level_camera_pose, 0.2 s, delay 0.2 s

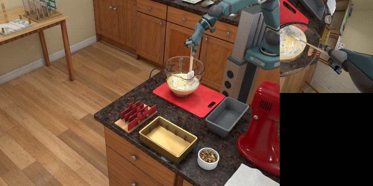R 227 697 1349, -77 59 25, -15 21 -97, 0, tips 66 95 80, 22 45 59, 5 45 53. Base. Camera 1915, 1 60 80, 100 -1 0
R557674587423559525485521403000t500500500i500500500m500500500 B500500500

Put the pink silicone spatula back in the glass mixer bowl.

R542672589416547525486526405000t498501500i501503496m500503499
